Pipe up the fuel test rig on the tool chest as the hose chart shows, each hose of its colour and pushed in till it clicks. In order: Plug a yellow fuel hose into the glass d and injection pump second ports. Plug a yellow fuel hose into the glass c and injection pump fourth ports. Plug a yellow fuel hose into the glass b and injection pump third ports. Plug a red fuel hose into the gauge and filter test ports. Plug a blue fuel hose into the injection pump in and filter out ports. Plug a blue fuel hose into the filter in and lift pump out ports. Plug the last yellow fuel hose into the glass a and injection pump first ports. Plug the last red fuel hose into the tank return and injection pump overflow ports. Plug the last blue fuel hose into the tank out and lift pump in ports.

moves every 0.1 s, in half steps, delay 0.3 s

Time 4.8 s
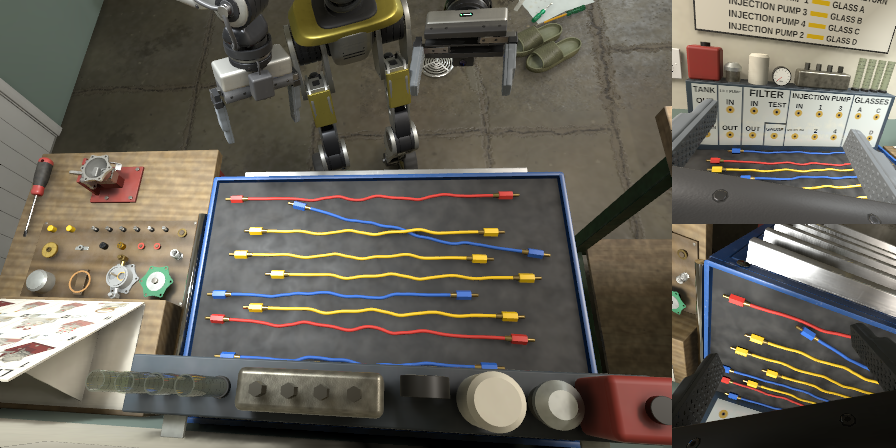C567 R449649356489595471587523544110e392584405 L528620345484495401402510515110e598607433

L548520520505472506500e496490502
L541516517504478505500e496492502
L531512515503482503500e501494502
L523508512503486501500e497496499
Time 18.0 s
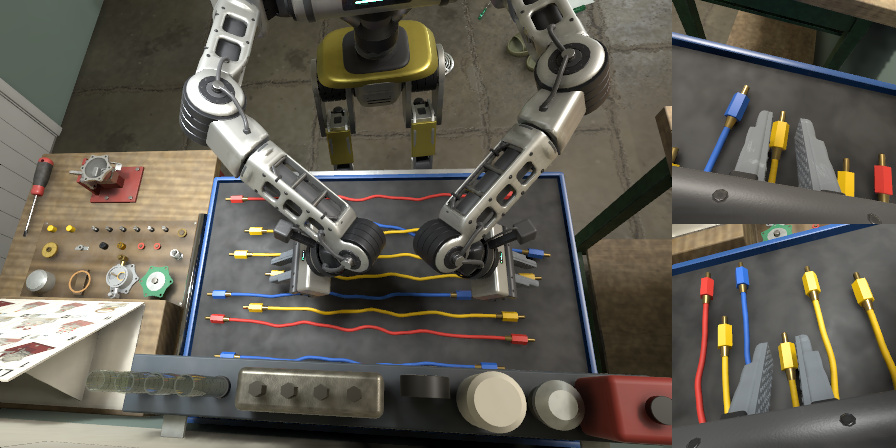C567 R448680301426567504505500600021e439619345 L559680295574567496495500400022e565623349

R500508500 L500508500
hold
L500506500501500502500
R500506500499500498500
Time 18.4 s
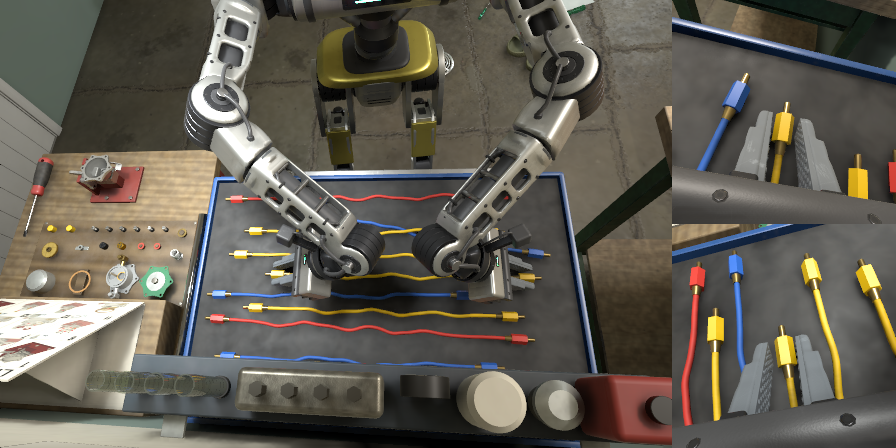C567 R448684301426567503505500600021e439622344 L559684295575567496495500400021e564626348

hold
hold
R500506500500500500479 L500506500501500502479
hold
hold
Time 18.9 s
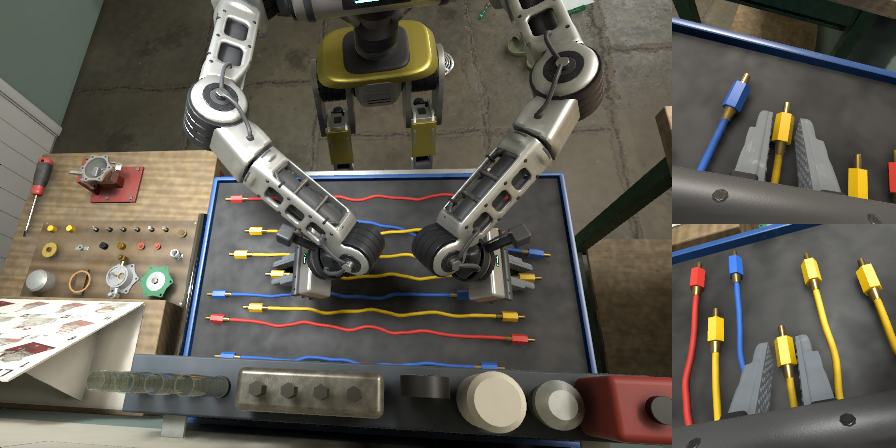C567 R448684301426567503505501600021e439622344 L559684295574567496495500400021e564626348

hold
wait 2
R501494497 L500494500
R500478496499496498500 L499478498500502500500
R498450496500486500500 L495448498498512501500
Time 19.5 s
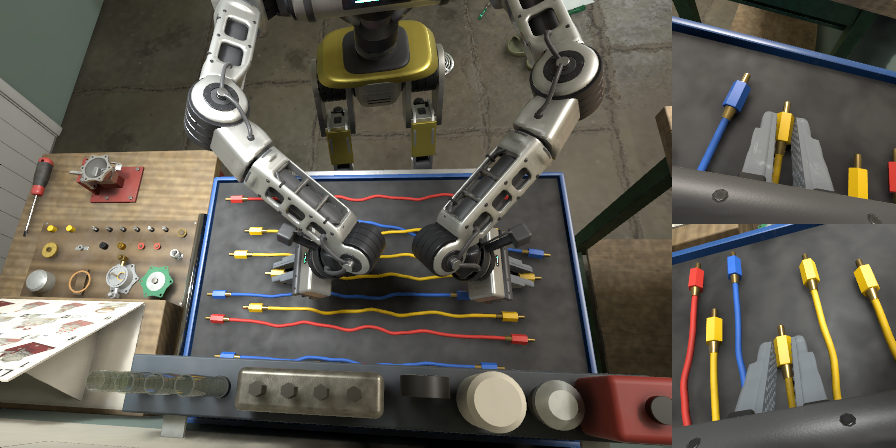C567 R448684301425566503505501600014e439622344 L559684295574567496495500400015e564626348

R497428497500474500500e475442513 L486428498499526503500e524444509
R487414491500462500500e462428522 L465416491497538503500e517432512
R479414483500454500500 L442414484497548503500
R475420478500450500500 L419418482497552503500
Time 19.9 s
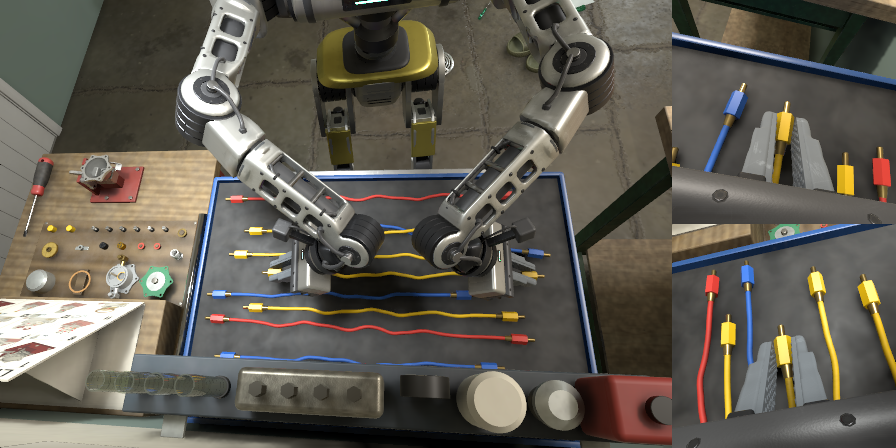C567 R448677300426567498498501600014e437619345 L558677295573567491488499401015e566623349

R474428477501448502500 L407428478497552503500
R472446473501446502500 L395448477495554504500
R472466471500444500500 L388466476495556504500
R472484471500444500500e425488543 L386484475495558504500e471488500
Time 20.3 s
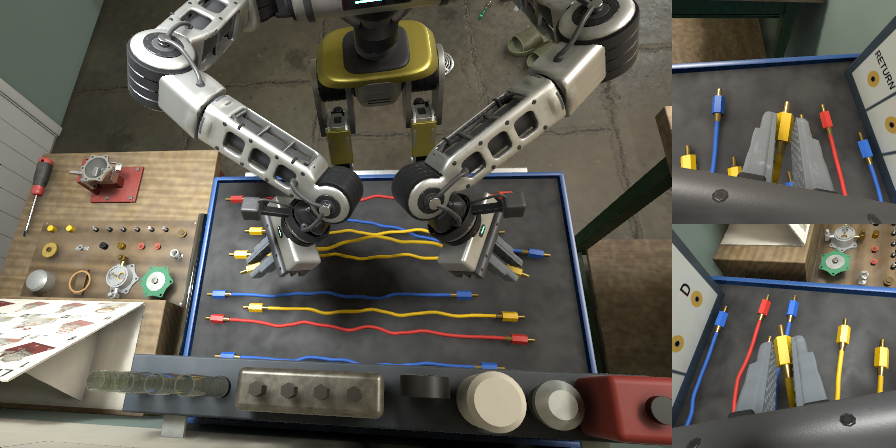C567 R444659296431567472464501593014e427605351 L544659291564569465455496411015e568610352

R472494471500442500500e424498545 L384494476495558504500e471494500
R473500470500442500500e421510549 L382500476495560504500e472504495
R472502473500442500500e422520551 L381500475495560504500e476510495
R474502472498442501500e425526553 L381502475494560507500e475514494
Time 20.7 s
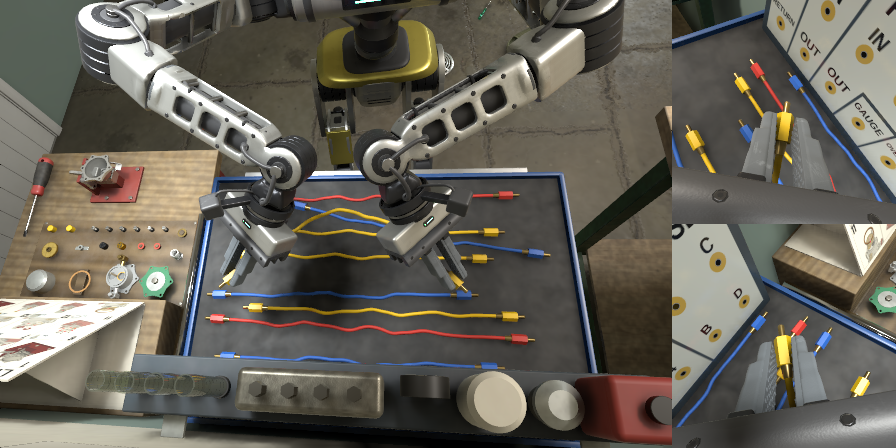C567 R438653290448566447429500570014e411599359 L520653286542569440422493437015e561605352

R474504472498442501500e433530552 L382506476496558506500e475520494
R476516471500448500500 L394518475495552504500e472530491
R480532470500456500500 L411534472495544504500e472536491
R487556466500470500500 L441558467497530503500
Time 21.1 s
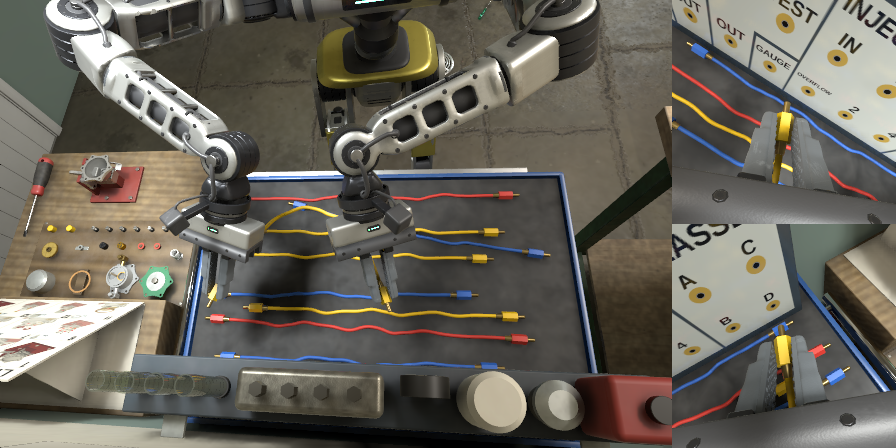C567 R432653284475566429406500533014e395603370 L494653281509567427403488477015e555607352

R492574464500486500500e498546481 L472576462499516503500
R497570460e507544473 L491574460
R498554461e515530471 L500558461
R500530471e515510480 L500532471
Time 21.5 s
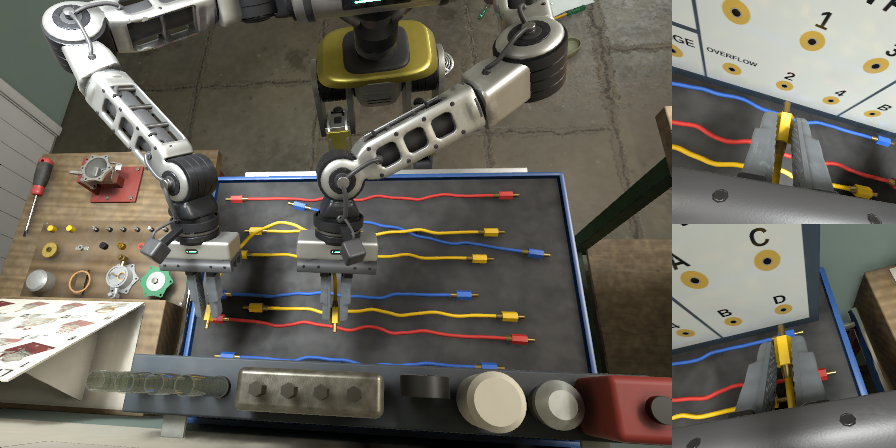C567 R428662278495566425400500506014e387610375 L478661275487565425401486505015e549614350

R501512482 L502514479
R500502491
hold
L502500499
